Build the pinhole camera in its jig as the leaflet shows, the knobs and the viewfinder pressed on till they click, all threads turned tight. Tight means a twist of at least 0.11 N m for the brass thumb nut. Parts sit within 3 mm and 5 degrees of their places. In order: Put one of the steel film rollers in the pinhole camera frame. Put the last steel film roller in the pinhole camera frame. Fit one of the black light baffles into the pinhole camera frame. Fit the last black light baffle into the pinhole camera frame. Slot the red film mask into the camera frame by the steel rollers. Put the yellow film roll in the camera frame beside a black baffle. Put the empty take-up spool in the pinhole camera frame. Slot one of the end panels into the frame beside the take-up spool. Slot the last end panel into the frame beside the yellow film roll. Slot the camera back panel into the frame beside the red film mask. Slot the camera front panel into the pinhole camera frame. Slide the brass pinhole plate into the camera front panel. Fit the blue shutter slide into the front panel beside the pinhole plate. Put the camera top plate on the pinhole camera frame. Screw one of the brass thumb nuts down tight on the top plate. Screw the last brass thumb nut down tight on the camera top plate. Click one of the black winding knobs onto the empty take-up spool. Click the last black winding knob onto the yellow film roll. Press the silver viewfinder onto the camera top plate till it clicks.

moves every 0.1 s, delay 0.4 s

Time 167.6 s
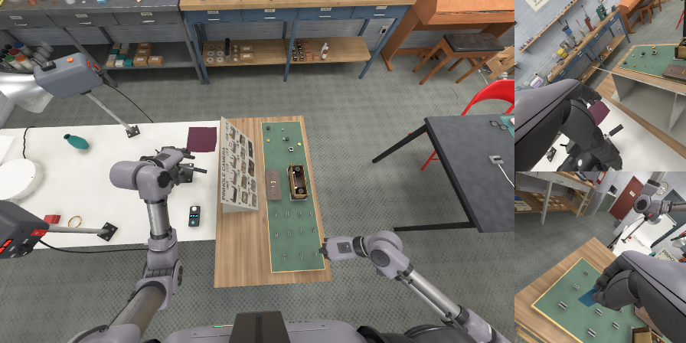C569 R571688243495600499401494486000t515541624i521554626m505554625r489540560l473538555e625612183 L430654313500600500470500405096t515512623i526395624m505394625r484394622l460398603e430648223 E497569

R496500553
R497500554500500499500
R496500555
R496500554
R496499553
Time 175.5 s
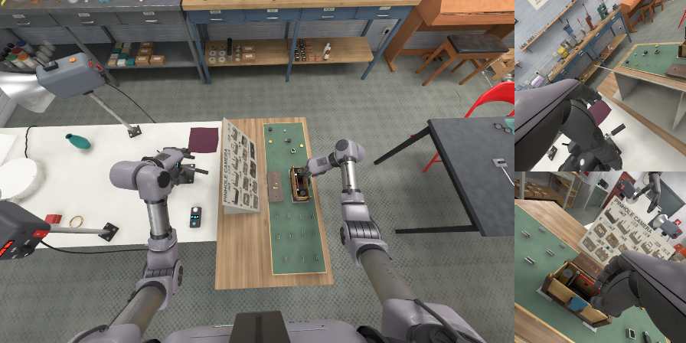C569 R560698324493600498401493489015t515532624i522562625m505561625r489540566l473538560e571639257 L423655315500600500471500404096t515512623i526395624m505394625r484394622l460398603e424649227 E497569

B556515523
B551514522
B542511518
B530508512
B517505507
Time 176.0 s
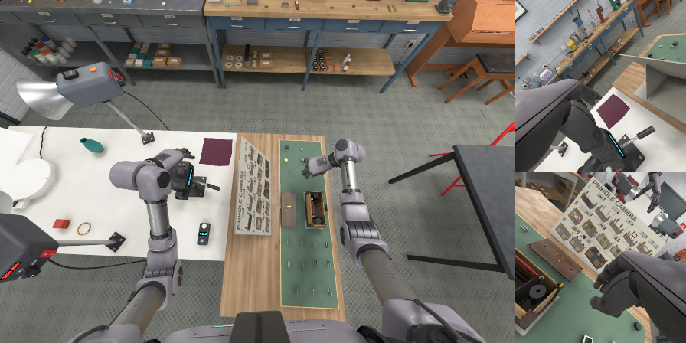C568 R557693331493600498401493488015t515532624i522562625m505561625r489540566l473538560e568634264 L420650320500600500472500404096t515512623i526395624m505394625r484394622l460398603e421644232 E497569

hold
hold
hold
hold
hold
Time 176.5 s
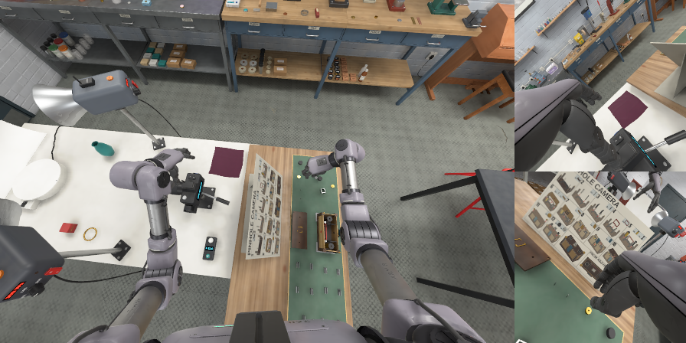C569 R565697323493600498401493490015t515532624i522562625m505561625r489540566l473538560e577638252 L429654314500600500470500405096t515512623i526395624m505394625r484394622l460398603e430648224 E497569

hold
R498501490500501500500t500496500i500503500m500504500
R495501478500502499500t500493500i501507500m500507500
R493502466500503499500t500490500i501510500m500510500
R492502460500504499500t500489500i501511500m500511500
